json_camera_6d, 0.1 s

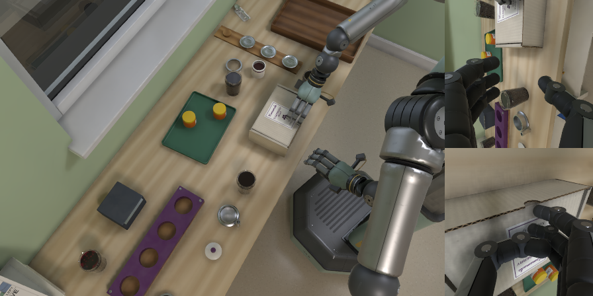R 278 -123 1379, -33 72 61, -39 49 -78, 0, tips 0 22 109, 23 26 146, 0 19 142, -23 23 147. L 308 54 1195, -52 -32 79, 50 63 59, 50, tips 0 35 145, 23 -33 146, 0 -33 147, -23 -33 147. Base. Camera 1288, 0 -42 -91
{"right": {"position": [0.278, -0.123, 1.379], "rotation": [0.864, 0.490, -0.116, -0.385, 0.493, -0.780], "gripper": 0.000, "thumb": [0.000, 0.022, 0.109], "index": [0.023, 0.026, 0.146], "middle": [0.000, 0.019, 0.142], "ring": [-0.023, 0.023, 0.147]}, "left": {"position": [0.308, 0.054, 1.195], "rotation": [0.690, -0.704, 0.168, 0.500, 0.632, 0.593], "gripper": 0.050, "thumb": [0.000, 0.035, 0.145], "index": [0.023, -0.033, 0.146], "middle": [0.000, -0.033, 0.147], "ring": [-0.023, -0.033, 0.147]}, "base": [0.000, 0.000, 0.000]}

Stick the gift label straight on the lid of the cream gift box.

{"right": {"position": [0.277, -0.121, 1.383], "rotation": [0.863, 0.491, -0.118, -0.390, 0.500, -0.773], "gripper": 0.000, "thumb": [0.000, 0.022, 0.109], "index": [0.023, 0.025, 0.146], "middle": [0.000, 0.018, 0.144], "ring": [-0.023, 0.023, 0.147]}, "left": {"position": [0.307, 0.053, 1.196], "rotation": [0.690, -0.704, 0.168, 0.500, 0.632, 0.592], "gripper": 0.050, "thumb": [0.000, 0.034, 0.145], "index": [0.023, -0.032, 0.146], "middle": [0.000, -0.032, 0.147], "ring": [-0.023, -0.033, 0.147]}, "base": [0.000, 0.000, 0.000]}
